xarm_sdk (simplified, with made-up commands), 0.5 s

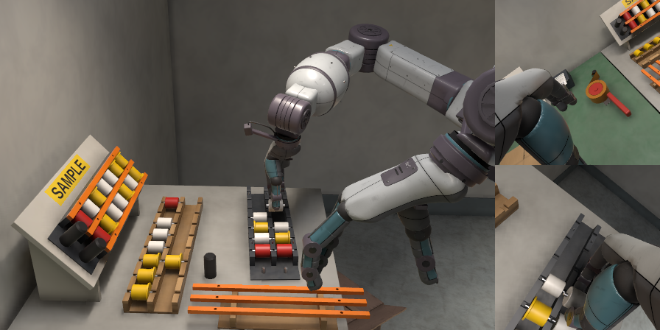R 630 -236 80, -1 39 -92, 8 -92 -39, 14, tips 21 34 153, 23 82 155, 9 55 79. L 520 397 335, 0 0 -100, -100 0 0, 119, tips 22 14 152, 30 -130 154, 6 -130 154. Base. Camera 654 929 726, 4 -91 -42, -100 -4 0
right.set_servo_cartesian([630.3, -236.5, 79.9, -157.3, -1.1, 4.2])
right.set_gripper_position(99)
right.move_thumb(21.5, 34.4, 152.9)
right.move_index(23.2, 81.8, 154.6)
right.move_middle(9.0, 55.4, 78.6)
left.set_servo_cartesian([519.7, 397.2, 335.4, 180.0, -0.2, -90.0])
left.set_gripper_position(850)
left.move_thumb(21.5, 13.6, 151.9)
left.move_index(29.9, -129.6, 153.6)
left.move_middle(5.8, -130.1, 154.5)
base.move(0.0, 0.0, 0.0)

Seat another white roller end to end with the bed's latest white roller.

right.set_servo_cartesian([618.9, -243.3, 68.6, -157.0, -0.5, 4.5])
right.set_gripper_position(0)
right.move_thumb(22.5, 40.4, 151.6)
right.move_index(24.0, 75.4, 153.1)
right.move_middle(9.0, 54.6, 79.1)
left.set_servo_cartesian([520.2, 398.0, 334.6, 179.9, 0.0, -90.0])
base.move(0.1, -0.1, 0.0)
